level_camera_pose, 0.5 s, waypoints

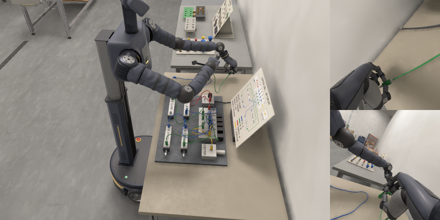R 253 1032 1579, 2 88 47, 35 -44 82, 0, tips 18 37 106, 19 55 108, 7 45 63, -10 43 56, -22 41 51. L 444 1213 1772, 0 100 0, -90 0 43, 1, tips 18 -34 106, 20 -57 108, 6 -44 66, -10 -41 58, -21 -40 53. Base. Camera 1250, -3 66 75, 100 4 0
R563758645502588547535456582000t500500500i500500500m500500500r500500500l500500500 L611803693500600500410500543001t500500500i500500500m500500500r500500500l500500500 B500500500

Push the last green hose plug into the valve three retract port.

Rt501506497i501494496 L611803693500600499409500542000t500494496i501508496m500498497r499498497l500499499
